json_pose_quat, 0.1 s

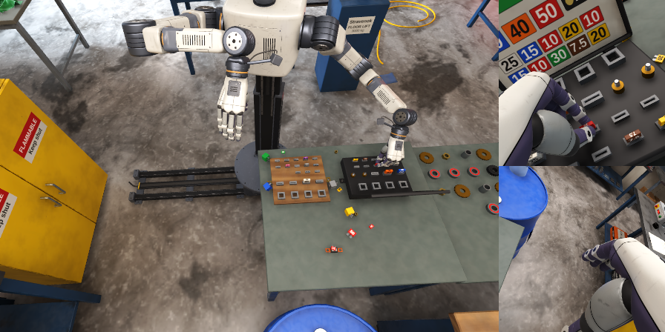R 520 18 1379, 0 0 -100, 100 0 0, 96, tips 15 -12 123, 21 106 124, 4 106 125, -13 107 122, -28 104 102. L 300 572 953, 8 -25 -97, -98 -22 -3, 0, tips 16 -40 124, 16 -55 126, 7 -45 63, -10 -43 55, -22 -42 50. Base. Camera 1024 182 2019, -48 -14 -86, -22 98 -4
{"right": {"position": [0.520, 0.018, 1.379], "rotation": [0.000, -0.707, -0.707, 0.000], "gripper": 0.096, "thumb": [0.015, -0.012, 0.123], "index": [0.021, 0.106, 0.124], "middle": [0.004, 0.106, 0.125], "ring": [-0.013, 0.107, 0.122], "little": [-0.028, 0.104, 0.102]}, "left": {"position": [0.300, 0.572, 0.953], "rotation": [0.071, 0.773, -0.621, 0.110], "gripper": 0.000, "thumb": [0.016, -0.040, 0.124], "index": [0.016, -0.055, 0.126], "middle": [0.007, -0.045, 0.063], "ring": [-0.010, -0.043, 0.055], "little": [-0.022, -0.042, 0.050]}, "base": [0.000, 0.000, 0.000]}

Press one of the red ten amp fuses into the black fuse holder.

{"right": {"position": [0.521, 0.019, 1.380]}, "left": {"position": [0.300, 0.572, 0.960], "rotation": [0.071, 0.773, -0.621, 0.108], "thumb": [0.017, -0.051, 0.120], "index": [0.018, -0.043, 0.121], "ring": [-0.011, -0.043, 0.055]}}
